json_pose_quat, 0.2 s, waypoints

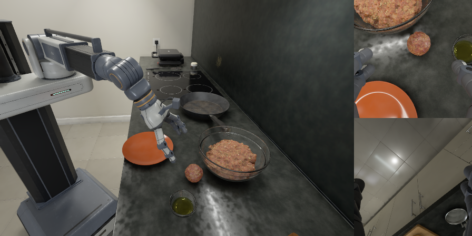R 570 -320 288, 0 0 -100, 0 100 0, 126, tips 0 -75 146, 12 74 147, -12 74 147. L 755 180 131, 48 27 -84, 41 -91 -7, 104, tips 0 61 146, 12 -60 147, -12 -60 147. Camera 999 -162 473, -50 69 -52, 80 60 3
{"right": {"position": [0.570, -0.320, 0.288], "rotation": [0.001, 0.000, -1.000, 0.000], "gripper": 0.126, "thumb": [0.000, -0.075, 0.146], "index": [0.012, 0.074, 0.147], "middle": [-0.012, 0.074, 0.147]}, "left": {"position": [0.755, 0.180, 0.131], "rotation": [0.091, -0.939, -0.189, -0.272], "gripper": 0.104, "thumb": [0.000, 0.061, 0.146], "index": [0.012, -0.060, 0.147], "middle": [-0.012, -0.060, 0.147]}}

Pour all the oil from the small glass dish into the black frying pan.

{"right": {"position": [0.569, -0.319, 0.288]}, "left": {"position": [0.789, 0.144, 0.108], "rotation": [0.093, -0.924, -0.208, -0.308], "gripper": 0.105}}
